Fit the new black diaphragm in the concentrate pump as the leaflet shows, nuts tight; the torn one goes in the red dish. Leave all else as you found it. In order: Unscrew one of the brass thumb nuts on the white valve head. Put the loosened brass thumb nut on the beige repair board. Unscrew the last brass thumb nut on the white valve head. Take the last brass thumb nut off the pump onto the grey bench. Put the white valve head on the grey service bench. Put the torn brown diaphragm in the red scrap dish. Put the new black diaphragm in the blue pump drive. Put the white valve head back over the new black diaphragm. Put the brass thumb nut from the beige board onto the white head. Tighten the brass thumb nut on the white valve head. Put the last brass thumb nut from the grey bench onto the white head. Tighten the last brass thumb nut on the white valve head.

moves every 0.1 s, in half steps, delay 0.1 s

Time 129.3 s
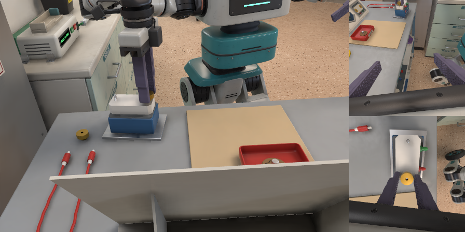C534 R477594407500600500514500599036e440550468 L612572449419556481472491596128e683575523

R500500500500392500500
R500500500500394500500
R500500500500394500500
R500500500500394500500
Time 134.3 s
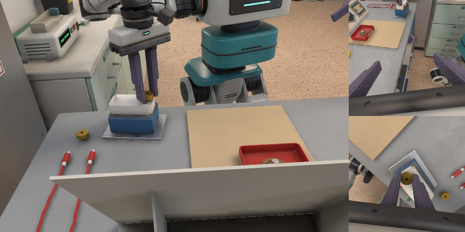C534 R477594407500600500417500445027e440551468 L612572449419556481472491596128e683575523

R501500498500606500500e502492501
R501500498500606500500
R501500498500608500500
R500500500500608500500
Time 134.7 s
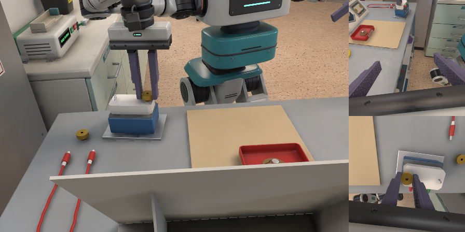C534 R477594407500600500403500523027e440550468 L612572449419556481472491596128e683575523

R500500500500606500500
R500500500500606500500
R500500500500606500500e499494502
R500500500500606500500
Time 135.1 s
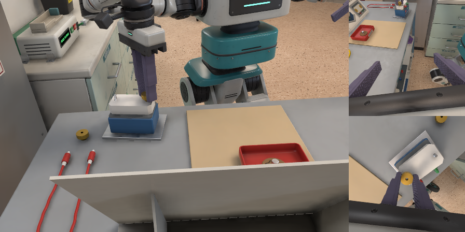C534 R477594407500600500451500587027e440551468 L612572449419556481472491596128e683575523

R500500500500606500500
R500500500500606500500
R500500500500606500500
R500500500500582500500
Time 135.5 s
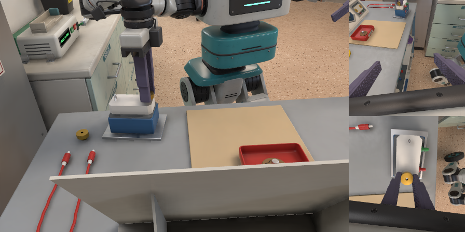C534 R477594407500600500530500595027e440550468 L612572449419556481472491596128e683575523

R500500500500538500500
R500500500500510500500
hold
hold
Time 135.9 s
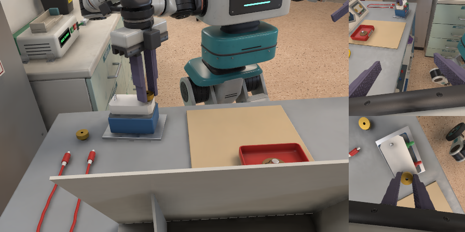C534 R477594407500600500563500578027e440550468 L612572449419556481472491596128e683575523

R500500500500500500515
R500500500500500500509
hold
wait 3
R500500500500474500500e499494504
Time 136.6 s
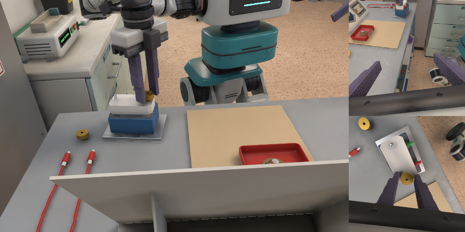C534 R477594407500600500563500578036e440550468 L612572449419556481472491596128e683575523

R500500500500432500500
R500500500500404500500
R500500500500394500500
R500500500500394500500
